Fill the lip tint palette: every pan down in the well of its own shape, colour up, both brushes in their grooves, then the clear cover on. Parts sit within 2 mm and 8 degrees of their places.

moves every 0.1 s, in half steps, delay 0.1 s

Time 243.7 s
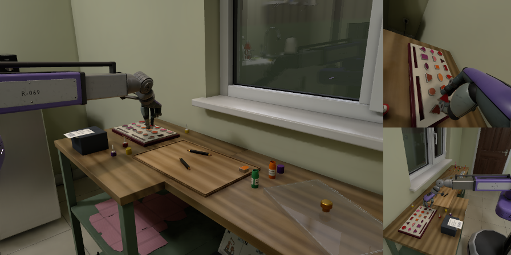C517 R452590553500600503513497599014t514531622i524556622m506564623r491530575l482532567e438539503

R481500587501540498500
R481502587501542498500
R481502587501542498500
R481504587501540498500
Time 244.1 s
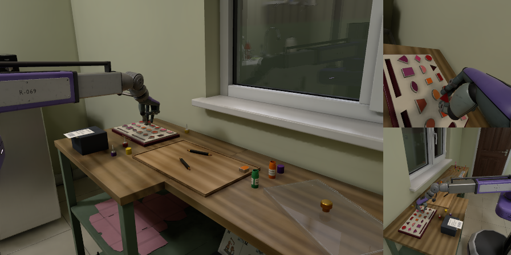C517 R449591570501600503539497592014t514531622i524556622m506564623r491530575l482532567e429539520

R481506587501540498500
R479508586501540498500
R482512581501538498500
R485516571501534498500
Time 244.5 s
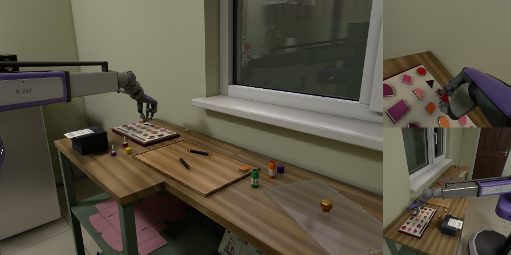C517 R445592587502600503563497578014t514531622i524556622m506564623r491530575l482532567e420541539

R488518553501526498500
R492520532501516498500
R496518512
hold
